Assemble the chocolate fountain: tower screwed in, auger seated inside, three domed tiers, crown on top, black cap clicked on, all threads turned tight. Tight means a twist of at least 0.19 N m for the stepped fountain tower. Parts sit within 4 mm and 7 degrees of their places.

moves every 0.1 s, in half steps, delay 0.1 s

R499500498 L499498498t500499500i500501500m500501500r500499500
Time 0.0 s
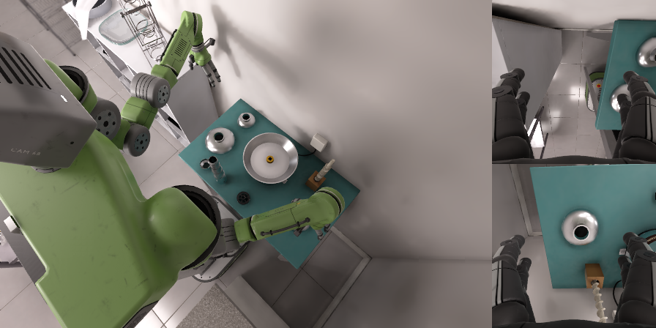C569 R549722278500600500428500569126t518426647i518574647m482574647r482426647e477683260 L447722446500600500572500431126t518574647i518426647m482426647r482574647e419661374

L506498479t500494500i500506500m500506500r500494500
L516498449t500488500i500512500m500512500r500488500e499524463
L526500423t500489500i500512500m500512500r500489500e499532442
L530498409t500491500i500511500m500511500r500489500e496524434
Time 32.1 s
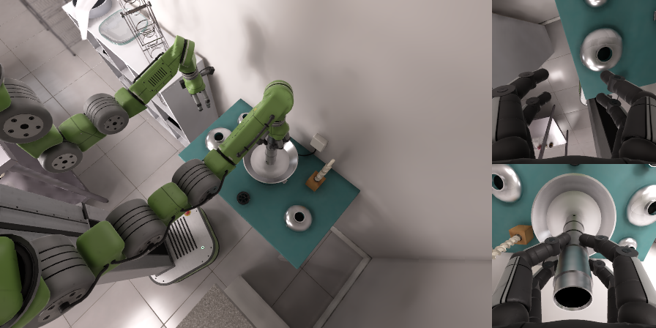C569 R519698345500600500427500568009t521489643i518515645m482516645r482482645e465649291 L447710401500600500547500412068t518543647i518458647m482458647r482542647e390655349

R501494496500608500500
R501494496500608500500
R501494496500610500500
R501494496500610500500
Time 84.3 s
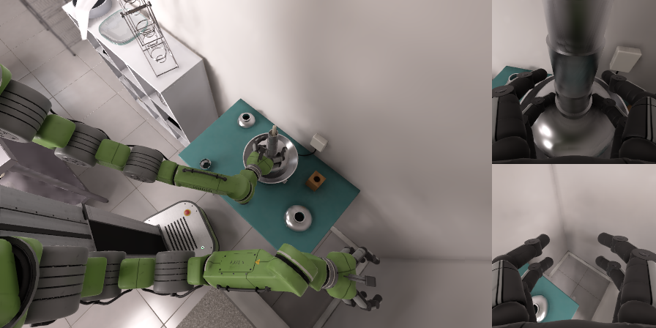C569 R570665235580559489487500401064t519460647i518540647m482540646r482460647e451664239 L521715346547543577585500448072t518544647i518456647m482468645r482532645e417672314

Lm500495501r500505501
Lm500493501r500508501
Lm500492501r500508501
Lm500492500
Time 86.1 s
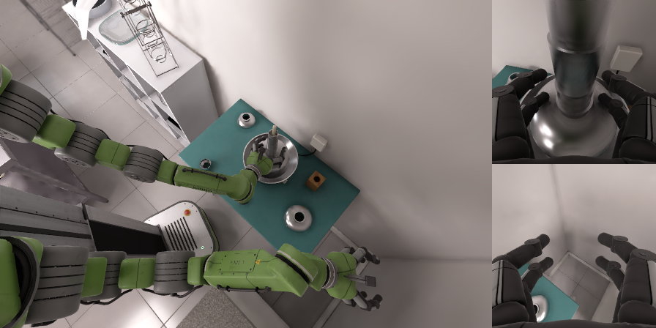C569 R571665235580559489487500401064t519460647i518540647m482540646r482460647e451664239 L520716346547544577585500448072t518544647i518456647m482456647r482545647e417672314

R482540510497496505500 L479484473
R473566515499494509500 L469470453502502499500t500495500i500505500m500505500r500495500
R466584519499494511500 L460458439503504497500
R463590524499494511500 L451454438505508496500t500495500i500505500m500505500r500495500
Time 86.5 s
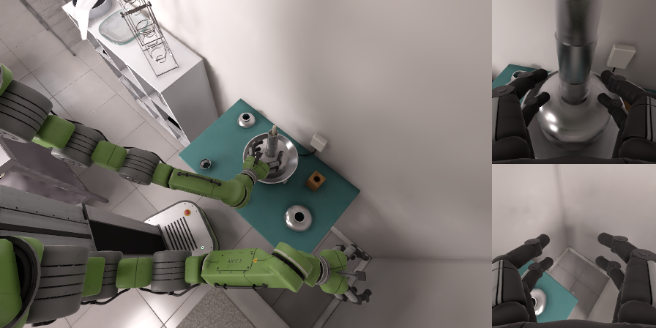C569 R567675237578562491490499401064t519460647i518540647m482540646r482460647e448667239 L516712339548543576585500447068t518542647i518458647m482458647r482543647e413673312

R466594533498496507500 L448456447505512494500t500497500i500505500m500505500r500495500
R468588546499500503500 L448472481503510495500t500487498i500519497m500519497r500481497
R470584559500504500500 L449496524503506497500t500497500i500504500m500504500r500496500
R473580567499506498500 L448520562t500502500i500496500m500496500r500503500
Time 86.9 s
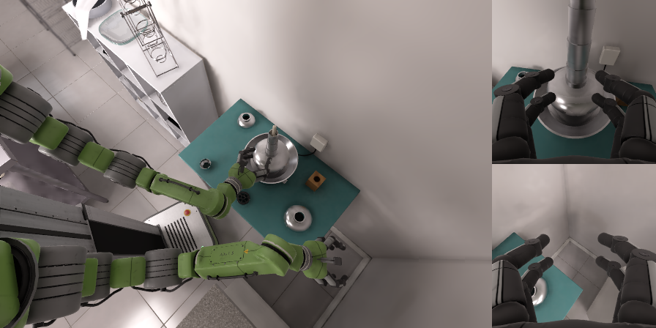C569 R561695245575566492491498400064t519460647i518540647m482540646r482460647e441674241 L506705331555540574580498441046t518532646i518470646m482470646r482531646e401677312

R475582568501506496500 L447532586500498500500m500491501
R475580568501506496500 L447536594498496501500
R473580567501506496500 L447538594501494502500
R473578567500506494500 L447538594501496502500
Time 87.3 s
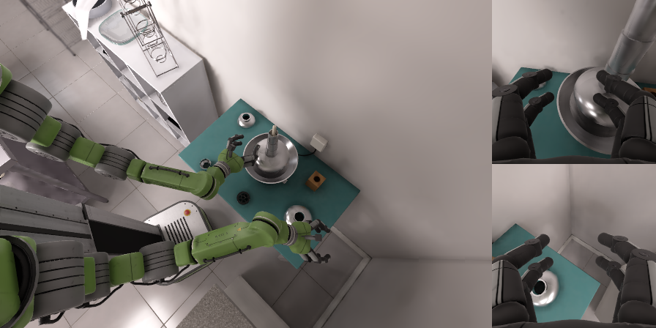C569 R556712259576564488487498401064t519460647i518540647m482540646r482460647e435680244 L496711349554540574581499441058t518537646i518463646m482463646r482537646e388682319

R473580567501508496500 L447538594501496502500
R475578567501508496500 L447538594498496501500
R473580567501506496500 L447538594498496501500
R474578565501506496500 L447538594500496500500
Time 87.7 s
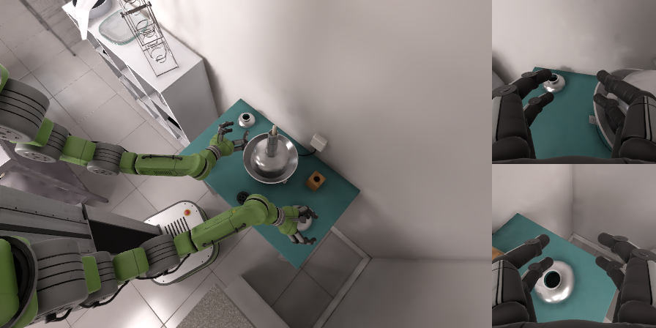C569 R551729273577561484481498402064t519460647i518540647m482540646r482460647e433684248 L486720368552541575583499444059t518537646i518463646m482462646r482538646e378685324

R475574562501506496500 L447538594501496502500
R480558550501504496500 L447538594501496502500
R485540534501502497500 L447536594500496500500
R491522518502502499500 L448534589500496500500
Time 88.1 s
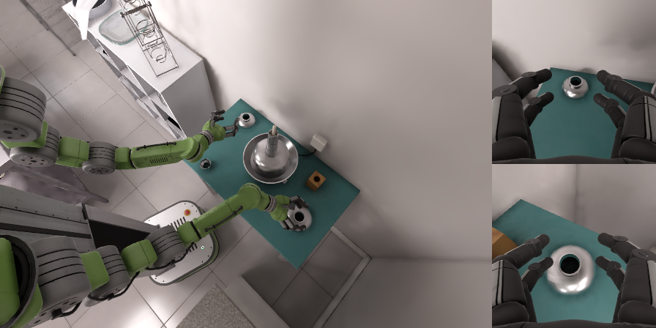C569 R547743285579559481477499403064t519460647i518540647m482540646r482460647e435686254 L475728389549542576584500446059t518537646i518462646m482462646r482538646e370687326

L451534584499496503500
L459528569
L471518549500498500500
L483510526
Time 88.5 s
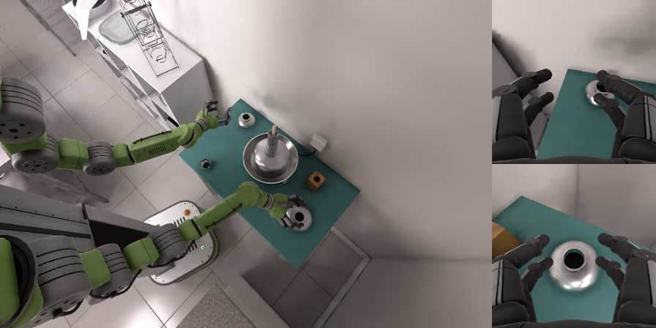C569 R546745286579559481477499403064t519460647i518540647m482540646r482460647e436687255 L466735405547543577585500447059t518537646i518462646m482462646r482538646e368688326

L495502510
hold
hold
hold
L497498499
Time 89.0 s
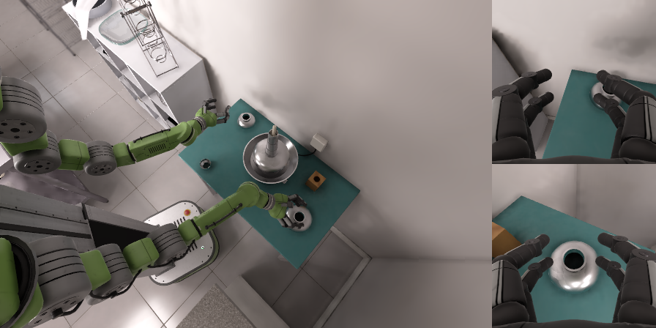C569 R546745286578559481477499403064t519460647i518540647m482540646r482460647e436686255 L465736408547543577585500448059t518537646i518462646m482462646r482538646e368688327

hold
hold
L499498498
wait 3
R506512498
R513526496
R515534495502500499500
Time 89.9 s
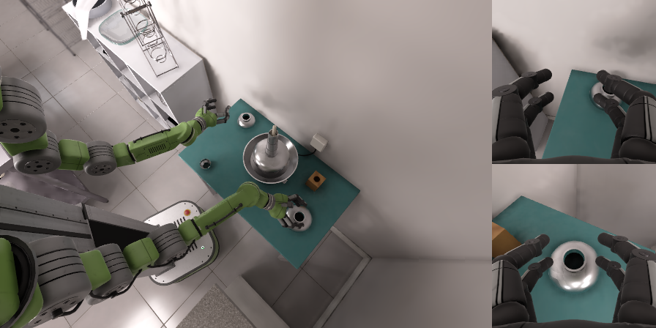C569 R547746286578559481477499403064t519460647i518540647m482540646r482460647e437686256 L465735407547543577585500448059t518537646i518462646m482462646r482538646e368688327

R515534495 L499500498
R510530497
R505524496t500503500i500497500m500497500r500503500
R501516497t500509500i500492500m500492500r500508500
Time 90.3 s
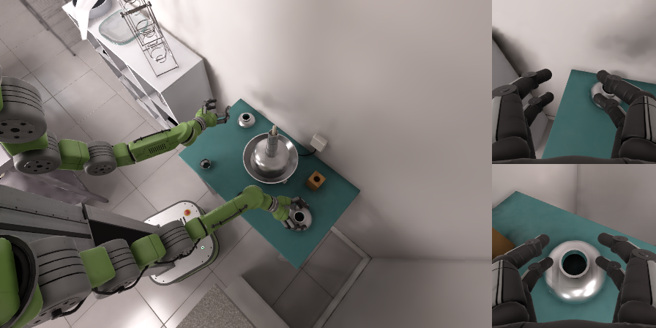C569 R550753286579559481476500403064t519460647i518540647m482540646r482460647e441686258 L465736407547543577585500448059t518537646i518462646m482462646r482538646e368688327

R499508498t500512500i500488500m500488500r500512500
R500502500t500512500i500488500m500488500r500512500
R497502499t500503499i500495499m500495499r500505499
Rt500505498i500492498m500491498r500509498
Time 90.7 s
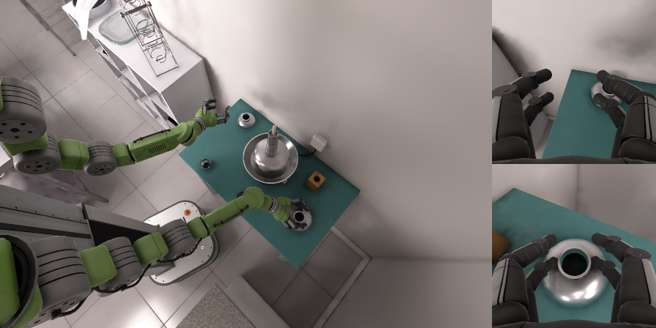C569 R551755285579559481477500403042t519472647i518530647m482531647r482470647e443686259 L465736407547543577585500448059t518537646i518462646m482462646r482538646e368688327

Rt500505498i500491497m500488497r500512497
Rm500488497
Rt500505499i500493498m500486497r500514497
R497498499
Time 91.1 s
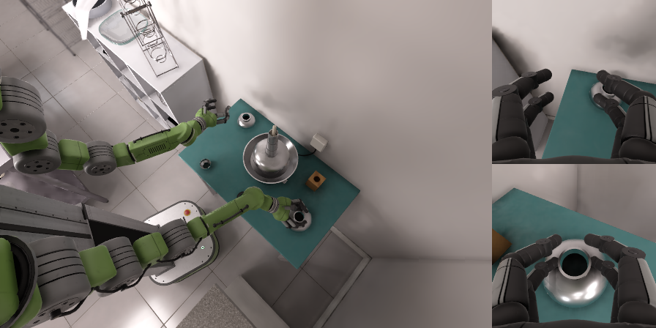C569 R551755286579559481477500403027t519478645i518520644m482530646r482471646e443686259 L465736407547543577585500448059t518537646i518462646m482462646r482538646e368688327

R497484499i500498500
R496464501r500513497
R491438511
R483422520
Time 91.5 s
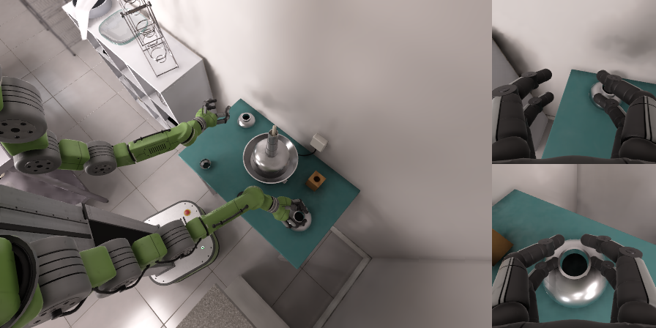C569 R550752286579559481477500403020t519481644i518517644m482529646r482471646e441686258 L465736407547543577585500448059t518537646i518462646m482462646r482538646e368688327

R480408529
R476402537
R473398540
R473398540
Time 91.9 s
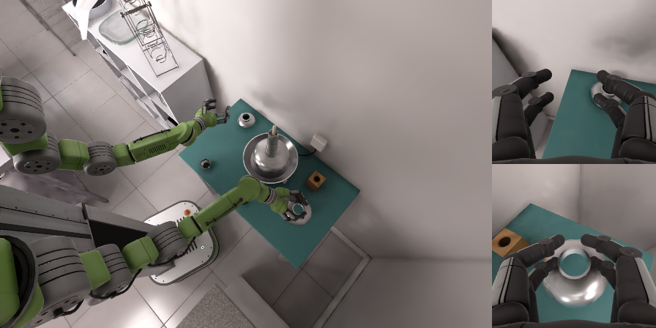C569 R547735291579559482477500403020t519481644i518517644m482529646r482471646e437684257 L465736407547543577585500448059t518537646i518462646m482462646r482538646e368688327

R473398542
R473398542
R473398540
R473396540
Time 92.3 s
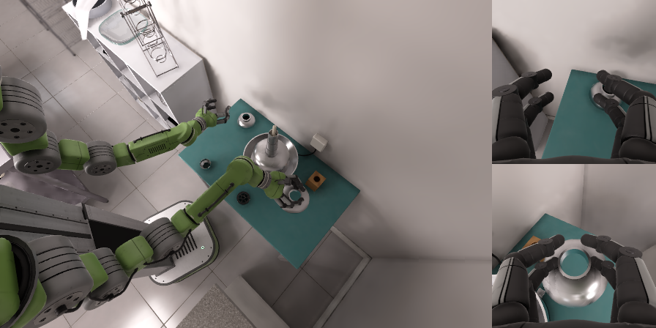C569 R541714300579559482477500403020t519481644i518517644m482529646r482471646e435680259 L465736407547543577585500448059t518537646i518462646m482462646r482538646e368688327

R473396540
R473396540
R473396540
R473398540
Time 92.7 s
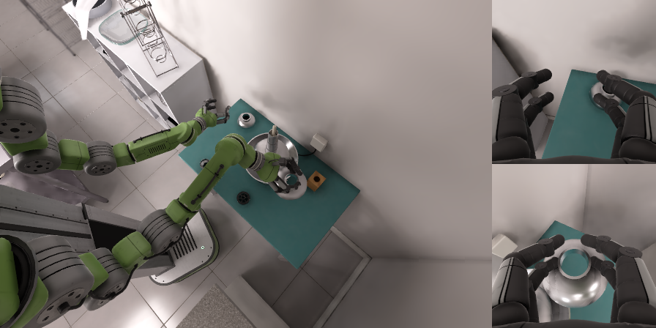C569 R536693308579559482477500403020t519481644i518517644m482529646r482471646e436674264 L465736407547543577585500448059t518537646i518462646m482462646r482538646e368688327

R473398540
R473398540
R473398540
R472400538
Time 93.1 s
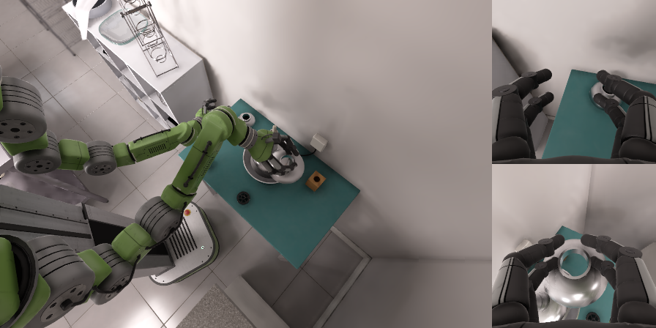C569 R530672317579559481477500403020t519481644i518517644m482529646r482471646e437665272 L465736407547543577585500448059t518537646i518462646m482462646r482538646e368688327

R473404540
R469412543
R466440552
R463474564
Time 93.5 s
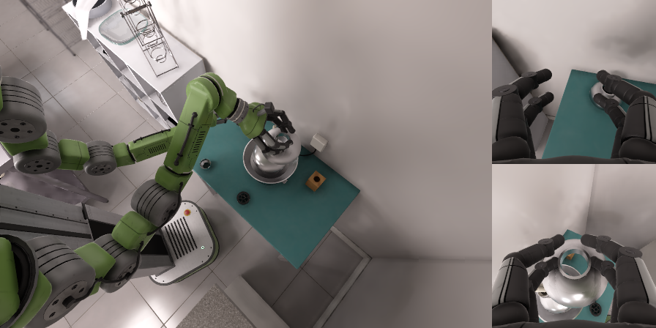C569 R525653326579559481477500403020t519481644i518517644m482529646r482471646e439653281 L465736407547543577585500448059t518537646i518462646m482462646r482538646e368688327

R461508571
R461524571
R469526556
R481516533
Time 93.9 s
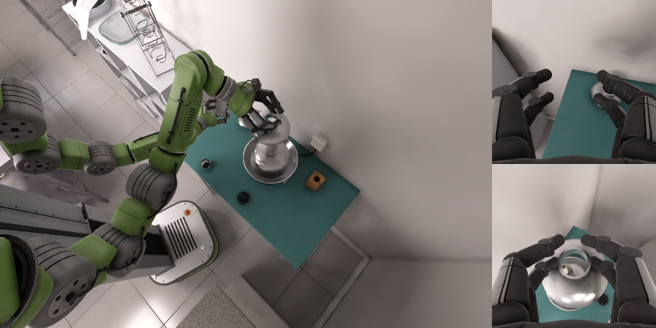C569 R517652341579559481476500403020t519481644i518517644m482529646r482471646e437648290 L465736407547543577585500448059t518537646i518462646m482462646r482538646e368688327

R492508513
hold
hold
hold
